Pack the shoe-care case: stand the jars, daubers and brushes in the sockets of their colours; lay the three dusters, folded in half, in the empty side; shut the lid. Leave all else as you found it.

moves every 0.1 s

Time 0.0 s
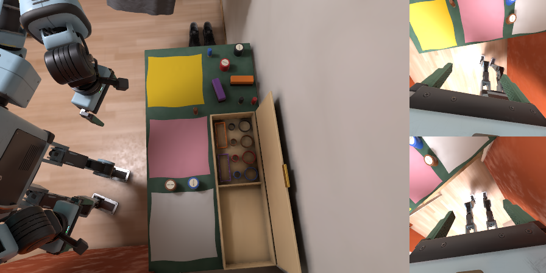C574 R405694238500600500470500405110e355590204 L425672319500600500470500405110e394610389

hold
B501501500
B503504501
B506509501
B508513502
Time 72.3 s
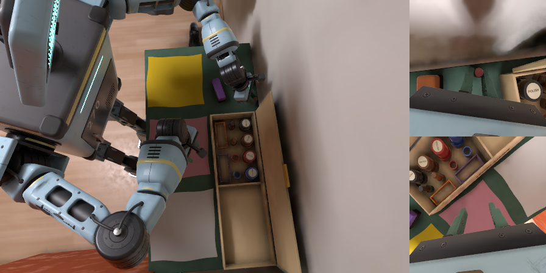C574 R483727296524597491464500407050e451644232 L548754359553584487476500403018e482681428

R498500500500502500500 L498491501
R496500499500503501500 L497484501e500489505
R494500499501504501500 L495478500500501500500e500486507
R491500498501505501500 L492473498e499486508
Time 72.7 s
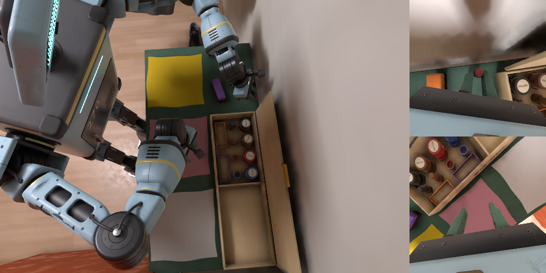C574 R481727296522597491459501409050e451644231 L546746359553584486475500403018e482677430

R489500497501506501500 L487473495500502500500e499488507
R488499497501508501500 L482474488500504500500e500489505
R487500497501509502500 L476480480500507500500e502492500
R486500497502509502500 L473484473500508500500e504494495
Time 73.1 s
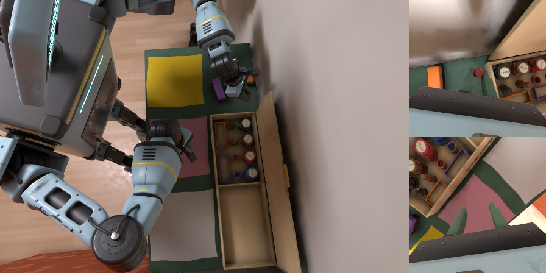C574 R475727294519598490448501414050e450644230 L537736353552584482468500405018e482673433

R485499497502509502500 L472487468500508500500
R485500497501510502500 L476492463500507500500
R485500497501510502500 L482495460500505500500
R485500497502509502500 L488498456500503500500e514502464
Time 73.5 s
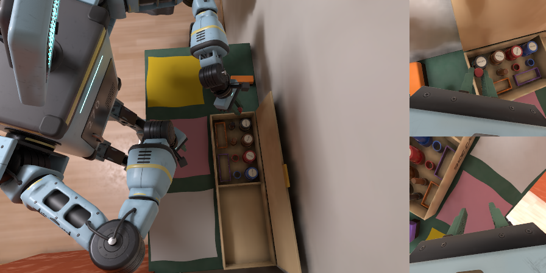C574 R469727293515598489436501423050e449644228 L528733337550584478460500408018e486673425

R485499497502509502500 L493499453e513502458
R485499497502510502500 L495501451e511504454
R486499497502510502500 L496501452e508504453
R485501497501509502500 L496503452e506505453
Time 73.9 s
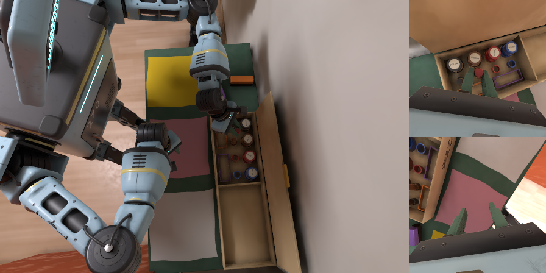C574 R462726292510599491426501433050e447645225 L526733315550584478459500409018e490674405

R485499498501509502500 L497502454
R485499498502509502500 L497505461
R486499497502509502500 L498509468
R487500498501508502500 L499516479
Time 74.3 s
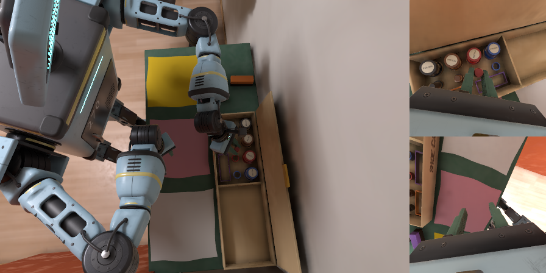C574 R456726291506599492417501444050e446646222 L525737299550584478459500409018e490677388

R490500498501507501500 L501521489
R492500499501506501500 L502521496
R493500499501505501500 L501519498e497507495
R495500499500503501500 L500514499
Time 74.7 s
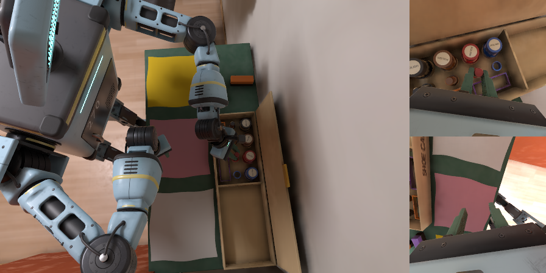C574 R453726290504600493413500451050e445646221 L526745297550584478459500409018e489682384

R497500499 L500508499
R498500500 L500504500
hold
L500500500
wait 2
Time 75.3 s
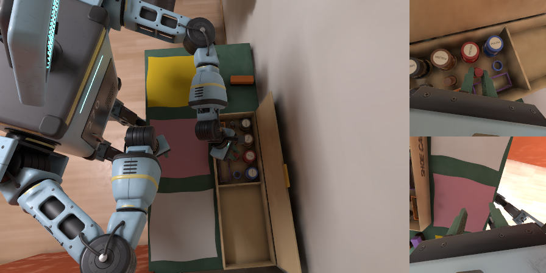C574 R452726290504600492413500451050e445646221 L525747297550584478459500409018e488683383

L501502500
L501504500
L501506500
L501507500
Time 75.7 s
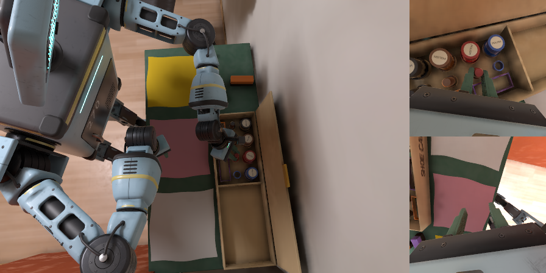C574 R452726290504600492413500451050e444646221 L526749297550584478459500409018e488684383

L501508500
L500509500
L500507500
L500505500
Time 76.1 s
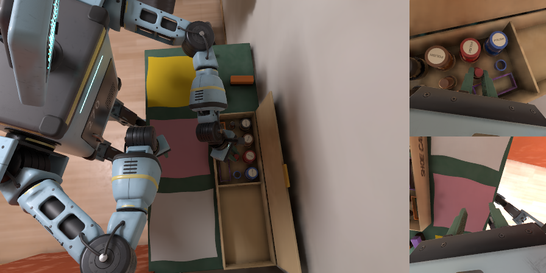C574 R452726290504600492413500451050e445646221 L526752297550584478459500409018e487686383

hold
L500501500
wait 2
L500500500501500501512
hold
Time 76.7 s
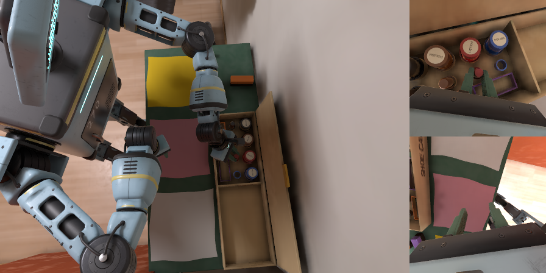C574 R452726290504600492413500451050e444646221 L526753297549584478459500409029e487686382

L500500500500500500500
hold
hold
hold
L500497500
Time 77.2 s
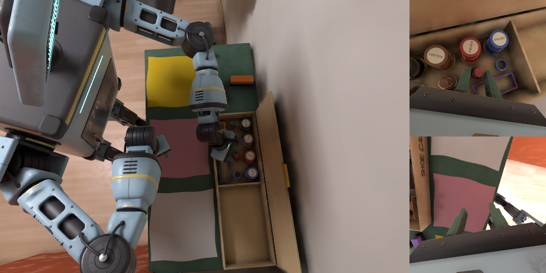C574 R452726290504600492413500451050e444646221 L526753297550584478459500409030e487686382

L500493500
L501486500
L500481502
L498477506e506485510
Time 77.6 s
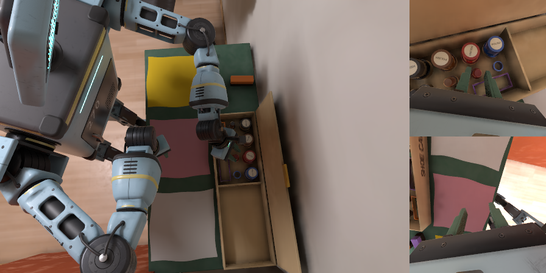C574 R452726290504600492413500451050e444646221 L526746298550584478459500409030e488683384

L496475511e506484515
L493476518e505486522
L491477525500499500500e504487528
L490484534500498501500e502490534
